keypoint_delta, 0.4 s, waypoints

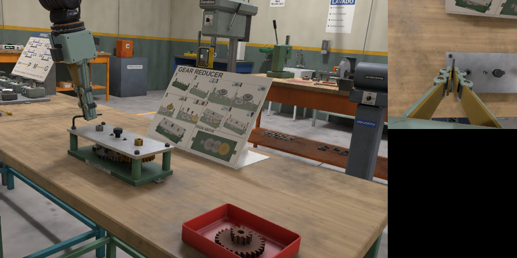R -304 229 1045, 18 97 16, 67 0 -75, 4. Base. Camera 356, 2 24 97, 100 -7 0

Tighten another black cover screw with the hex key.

R504501493519500482501500482 B500500500
